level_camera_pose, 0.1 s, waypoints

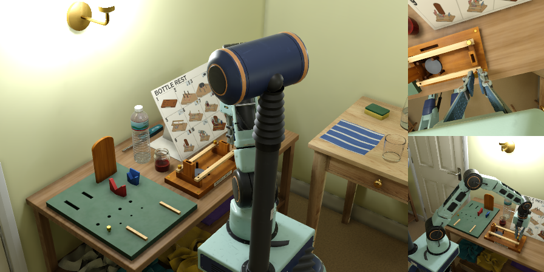R 108 1061 1670, 0 100 -1, 62 1 78, 13. Base. Camera 1964, 0 53 85, 100 0 0
R527765667500600499562501578013 B500500500

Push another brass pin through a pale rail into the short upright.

R527767668500600500562500578000
